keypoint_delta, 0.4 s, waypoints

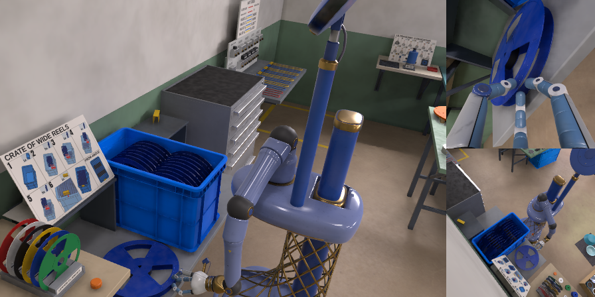R -69 1266 1189, -87 35 35, 32 94 -14, 18, tips 0 -17 146, 15 8 147, -15 8 147. Base. Camera 1293, 5 47 88, 100 -10 0

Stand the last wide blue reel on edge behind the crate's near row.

R490500504505513497496486501t500508500i493497500m507497500 B500500500
